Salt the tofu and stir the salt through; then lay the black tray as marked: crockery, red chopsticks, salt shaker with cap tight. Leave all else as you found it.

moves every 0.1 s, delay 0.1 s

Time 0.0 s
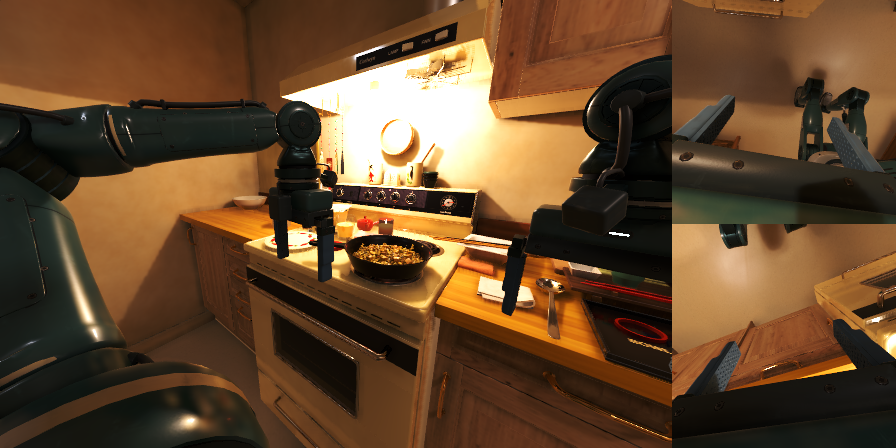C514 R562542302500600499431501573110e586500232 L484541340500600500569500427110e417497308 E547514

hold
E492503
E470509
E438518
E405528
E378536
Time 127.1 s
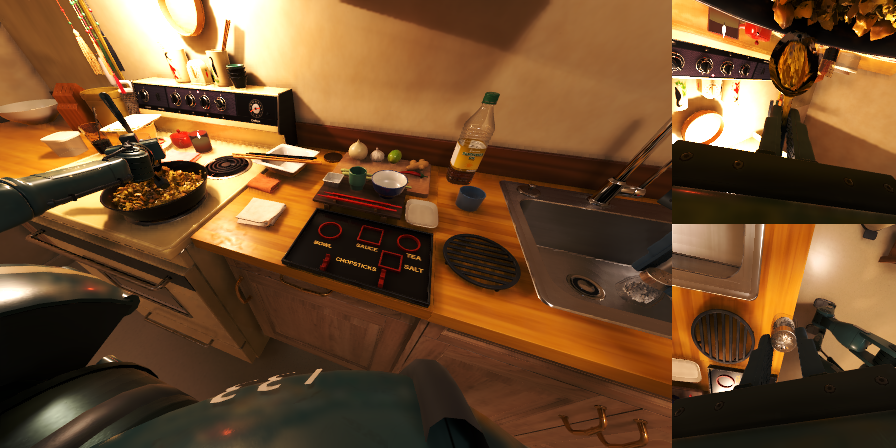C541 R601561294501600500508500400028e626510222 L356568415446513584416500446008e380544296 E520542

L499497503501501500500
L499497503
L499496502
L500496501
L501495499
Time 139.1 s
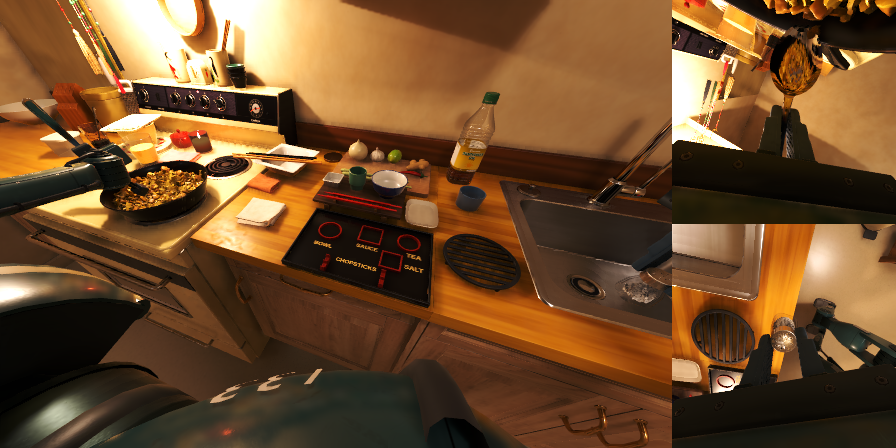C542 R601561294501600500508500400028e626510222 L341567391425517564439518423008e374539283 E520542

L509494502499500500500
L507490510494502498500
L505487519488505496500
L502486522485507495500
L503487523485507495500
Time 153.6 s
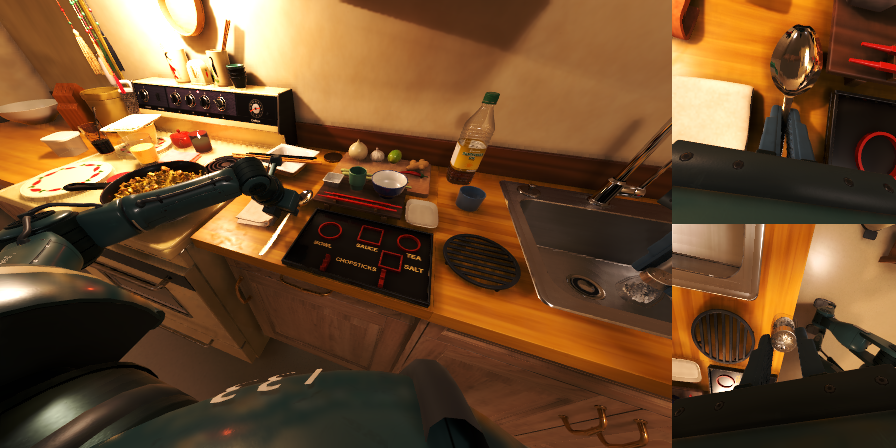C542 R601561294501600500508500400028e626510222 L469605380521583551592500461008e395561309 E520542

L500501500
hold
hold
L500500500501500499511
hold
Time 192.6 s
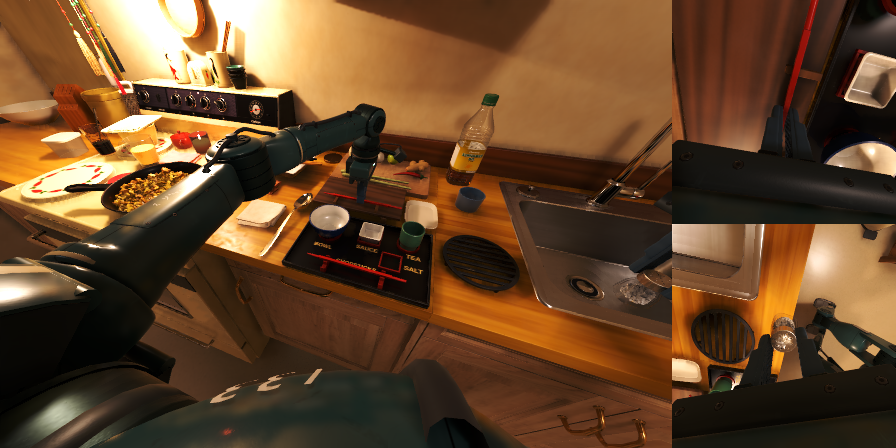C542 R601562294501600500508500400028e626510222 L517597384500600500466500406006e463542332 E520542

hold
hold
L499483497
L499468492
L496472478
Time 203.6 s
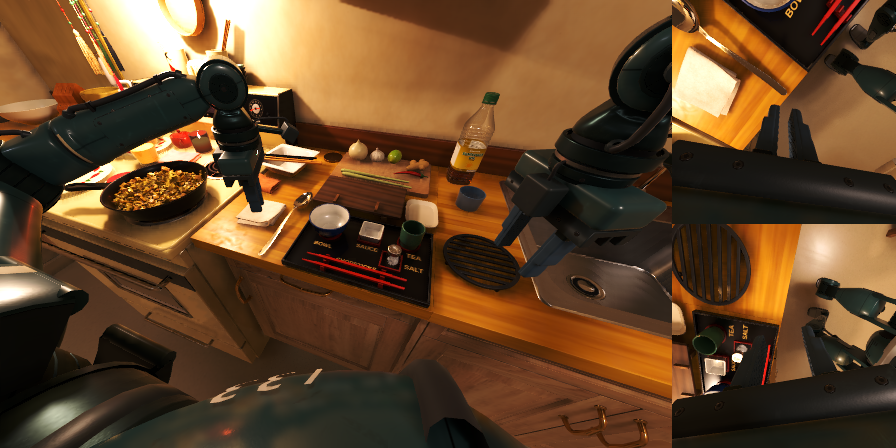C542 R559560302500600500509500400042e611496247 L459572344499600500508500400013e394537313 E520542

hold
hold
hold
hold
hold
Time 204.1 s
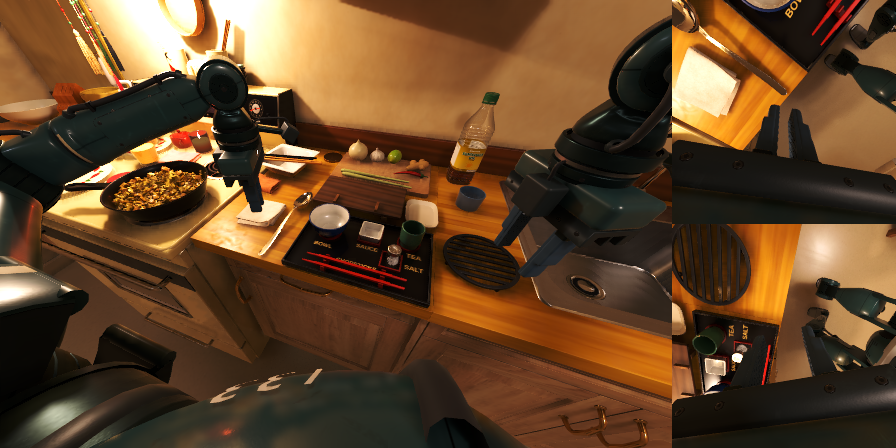C542 R559560302500600500509500400042e611496248 L459572344499600500508500400013e394537313 E520542

hold
hold
hold
hold
hold
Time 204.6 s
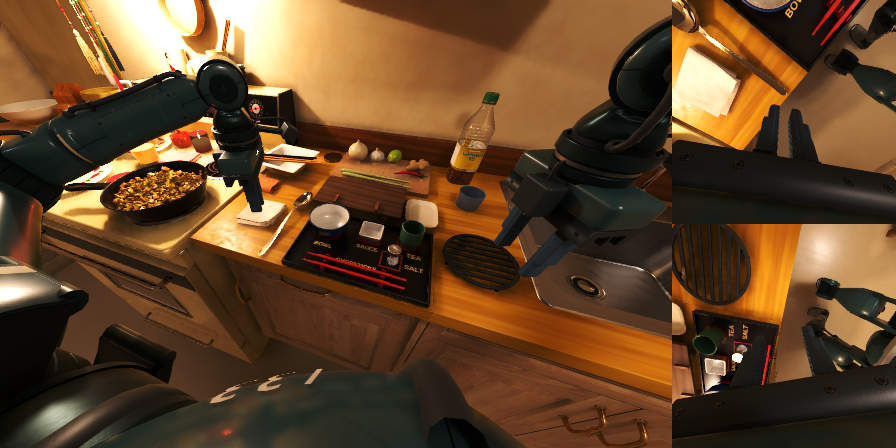C542 R559560302500600500509500400042e611496248 L459572344499600500508500400013e394537313 E520542

done
